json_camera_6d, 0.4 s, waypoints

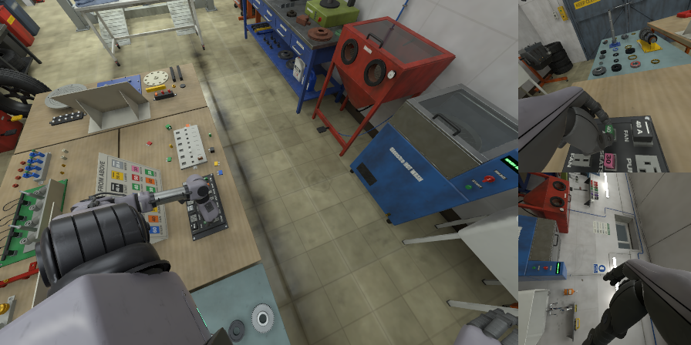R 507 361 364, 95 17 25, 19 -98 -4, 96, tips 15 -12 123, 26 105 124, 5 106 125, -16 106 122, -40 102 103. L -261 243 850, -28 60 75, -69 -67 28, 1, tips 15 -36 124, 21 -58 125, 5 -45 63, -12 -43 56, -28 -41 50. Base. Camera 1763, 0 -49 -87
{"right": {"position": [0.507, 0.361, 0.364], "rotation": [-0.239, -0.088, 0.967, 0.187, -0.981, -0.043], "gripper": 0.096, "thumb": [0.015, -0.012, 0.123], "index": [0.026, 0.105, 0.124], "middle": [0.005, 0.106, 0.125], "ring": [-0.016, 0.106, 0.122], "little": [-0.040, 0.102, 0.103]}, "left": {"position": [-0.261, 0.243, 0.850], "rotation": [-0.668, 0.439, -0.601, -0.691, -0.666, 0.282], "gripper": 0.001, "thumb": [0.015, -0.036, 0.124], "index": [0.021, -0.058, 0.125], "middle": [0.005, -0.045, 0.063], "ring": [-0.012, -0.043, 0.056], "little": [-0.028, -0.041, 0.050]}, "base": [0.000, 0.000, 0.000]}

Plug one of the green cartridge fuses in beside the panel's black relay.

{"right": {"position": [0.508, 0.362, 0.364], "rotation": [-0.240, -0.090, 0.966, 0.187, -0.981, -0.045], "gripper": 0.096, "thumb": [0.015, -0.012, 0.123], "index": [0.026, 0.105, 0.124], "middle": [0.005, 0.106, 0.125], "ring": [-0.016, 0.106, 0.122], "little": [-0.040, 0.102, 0.103]}, "left": {"position": [-0.263, 0.245, 0.855], "rotation": [-0.650, 0.454, -0.609, -0.709, -0.650, 0.273], "gripper": 0.000, "thumb": [0.021, -0.067, 0.110], "index": [0.019, -0.028, 0.109], "middle": [0.005, -0.045, 0.062], "ring": [-0.012, -0.043, 0.056], "little": [-0.028, -0.041, 0.050]}, "base": [0.000, 0.001, 0.000]}
